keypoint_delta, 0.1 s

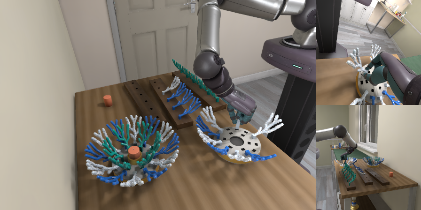R 247 444 525, 5 100 6, 94 -2 -35, 1, tips 15 35 124, 16 56 125, 7 46 63, -10 43 56, -22 42 51. Base. Camera 508, -3 57 82, 100 6 0

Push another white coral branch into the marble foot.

R500507500505500499496500502t501513496i502486495m500499500r500500500l501500501 B500500500
